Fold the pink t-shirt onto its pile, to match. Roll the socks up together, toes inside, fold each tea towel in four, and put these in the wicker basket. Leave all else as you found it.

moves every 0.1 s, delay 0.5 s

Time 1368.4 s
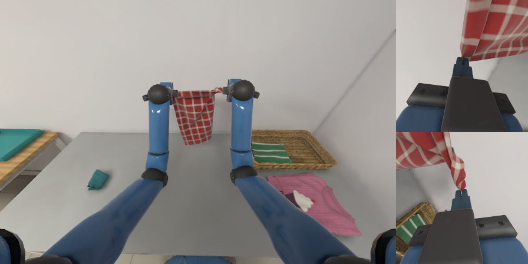C542 R539575415502541591501409541002e543618318 L465579417502540592500592460002e457621317 E500542

hold
hold
hold
hold
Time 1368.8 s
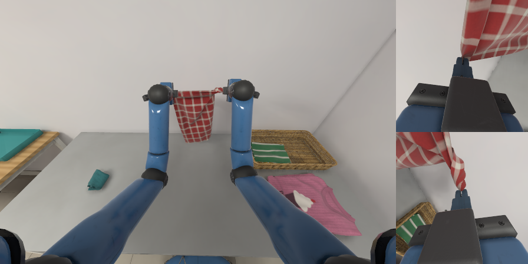C542 R539575415502541591501409541002e543618318 L465579417502540592500592460002e457621317 E500542

hold
hold
hold
hold
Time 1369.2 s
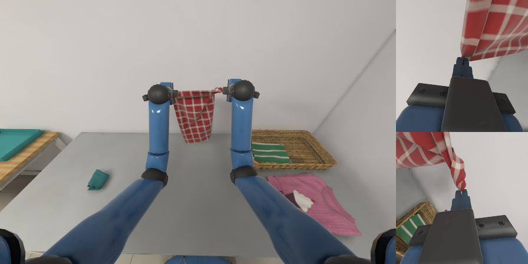C542 R539575415502541591501409541002e543618318 L465579417502540592500592460002e457621317 E500542

hold
hold
hold
hold
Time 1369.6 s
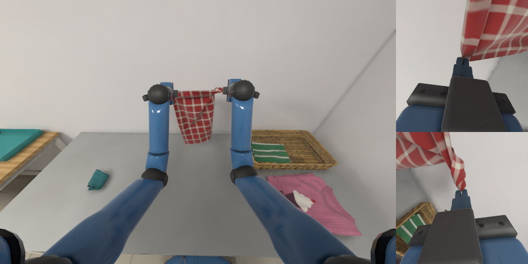C542 R539575415502541591501409541002e543618318 L465579417502540592500592460002e457621317 E500542

hold
hold
hold
R500500498500499502500
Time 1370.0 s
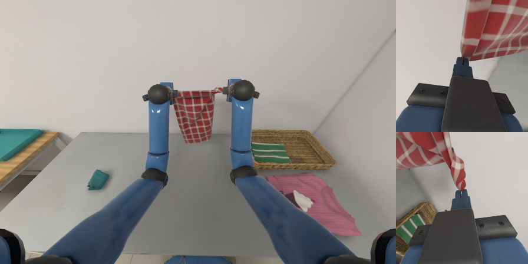C542 R539575415502541591501409541002e543618318 L465579417502540592500592460002e457621317 E500542

R499500496499498505500 L500501497
R498499495497496508500 L500500495
R496498494497495510500 L500500494499500501500
R495498493496494513500 L500500493
R494498492495493516500 L501500492
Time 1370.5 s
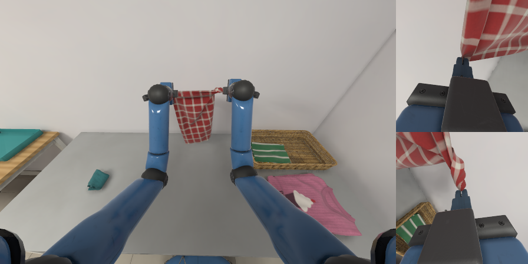C542 R539575415501541591501409540002e543618318 L465579417502540592500592460002e457621317 E500542

R493497491495493517500 L501499492499500500500
R493496491495492517500 L501499493
R494496492494494517500 L500499493
R494497493493496516500 L500500493
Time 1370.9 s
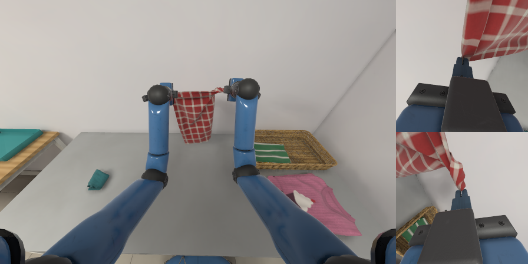C542 R537575413490543590510411544002e547617319 L465579415501541591499591459002e457621316 E500542

R495498493491499516500 L500499494499500500500
R496498493489502515500 L500499495
R496498494489503514500 L501499495
R495498495489503514500 L501500494
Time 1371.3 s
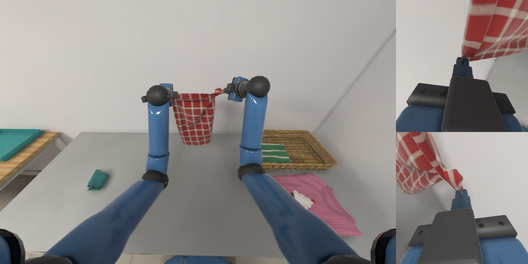C542 R534573410470545584527419553002e553616320 L465579412501542591499591458002e457622316 E500542

R496499495489503515500 L500500494
R496498494489504515500 L500499495
R496498494489504515500 L501499496
R496497495489503515500 L501499495
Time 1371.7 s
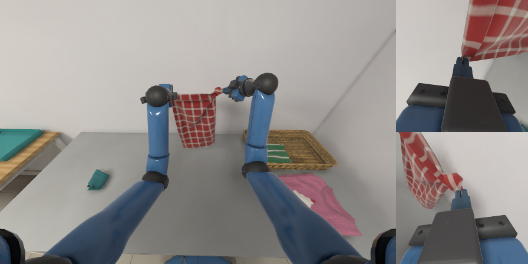C542 R532573407459548578544436563002e555614322 L465579409501543590499590457002e457623315 E500542

R497498495489503515500 L500500495
R497498495489503514500 L500500495499500500500
R497498495489503514500 L500499495
R497498494489503515500 L500498496
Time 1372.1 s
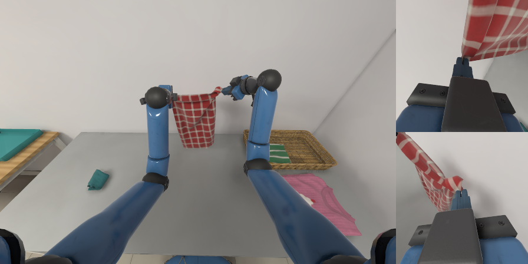C542 R530572405452550572560459569002e557612323 L465579407501543590499590457002e457623315 E500542

R497498494489503515500 L500499495
R498498495488503515500 L501500495
R499498495488505514500 L500500495
R499499494488506512500 L500499495
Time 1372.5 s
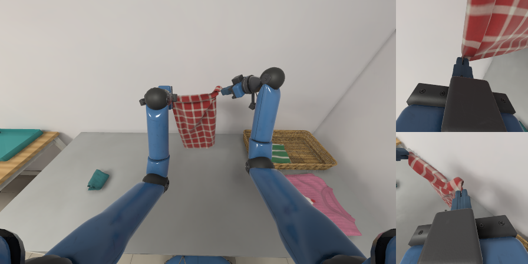C542 R529571403443550565571489570002e559610323 L466579405501544590499590456002e458624314 E500542

R499499494488507511500 L500499494
R499499495488507511500 L500500494499500501500
R499499495487507511500 L499500494
R500499495487508511500 L500499494
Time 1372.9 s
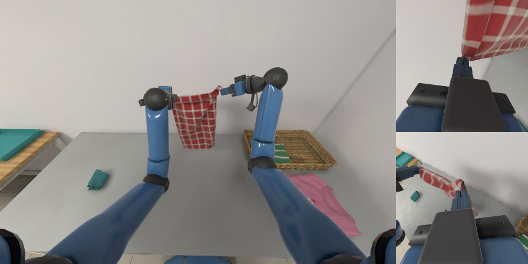C542 R528571401436548561574514566002e561611323 L466579403501544590499590456002e458624314 E500542

R500499495487508511500 L500500495
R500500494487508512500 L500500495
R500499494487508512500 L499500494
R500499495487508511500 L499499494499500500500
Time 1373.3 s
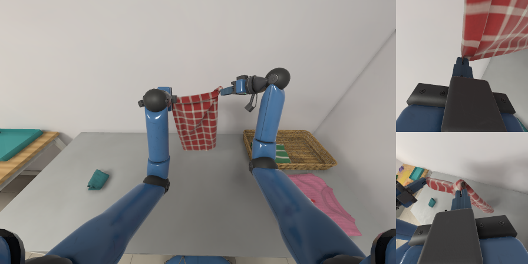C542 R527571398434548559575538553002e561611323 L466579401501544590499590456002e458625313 E500542

R500499495487508511500 L500499494
R499499495488508511500 L500499495
R499499495488507511500 L500500495
R500499495487507511500 L500500494
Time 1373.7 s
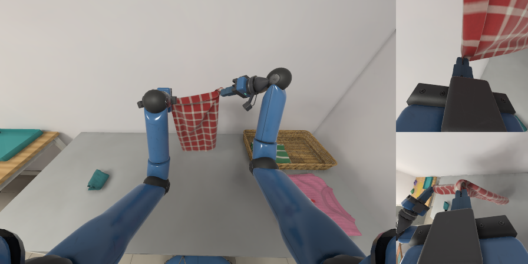C542 R527570396433547557572561534002e562612322 L466579398501544590499590456002e458626313 E500542

R500499495487508511500 L500500494
R500499495488509510500 L500499495
R500500496493505506500
hold
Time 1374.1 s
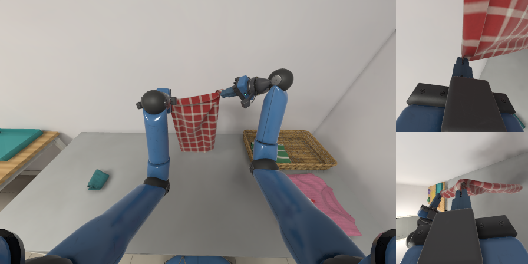C542 R527570394432547556563577512002e562612322 L466579396501545589499589455002e459626312 E500542

R500500500
hold
R500499500500501500500
hold
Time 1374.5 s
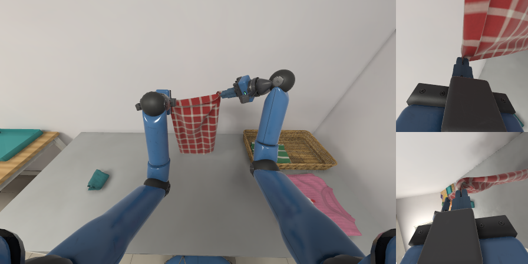C542 R527570392431547556551586491002e562613321 L466579394501545589499589455002e459626312 E500542

hold
hold
hold
hold
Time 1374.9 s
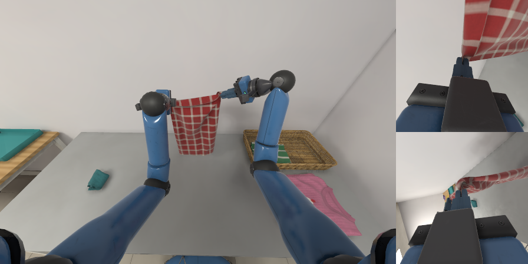C542 R527570392431546556550586490002e562613321 L466579394501545589499589455002e459626312 E500542

hold
hold
hold
hold
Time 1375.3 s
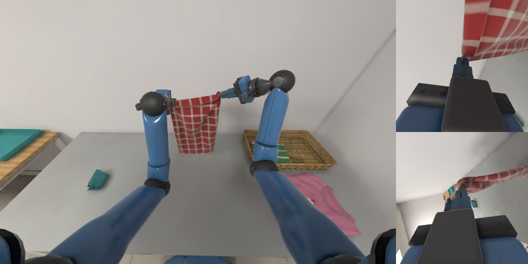C542 R527570392431546556550586490002e562613321 L466579394501545589499589455002e459626312 E500542

hold
hold
hold
hold
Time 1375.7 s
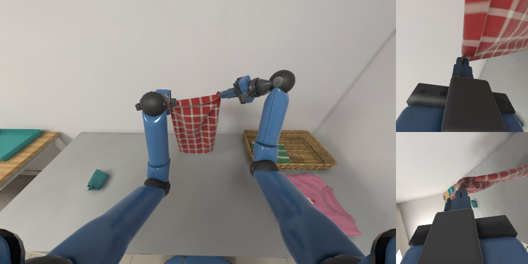C542 R527570392431546556550586490002e562613321 L466579394501545589499589455002e459626312 E500542

hold
hold
hold
R500499498495504504500 L500499497499500499500
